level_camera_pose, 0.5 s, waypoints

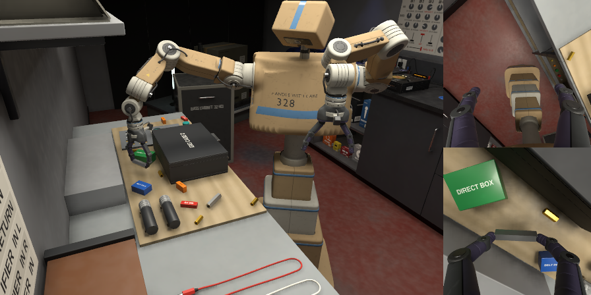R -332 615 1117, 0 100 0, 83 0 -56, 68, tips 0 -45 146, 0 40 147. L 339 458 913, 0 100 0, -99 0 14, 126, tips 0 75 146, 0 -74 147. Base. Camera 686, 0 45 90, 100 1 0
R417654529500600500583500444068t500500500i500500500 L585614478500600500401500514126t500500500i500500500 B500500500

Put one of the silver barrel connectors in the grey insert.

R401648575500600501599500488054t500513499i500481497
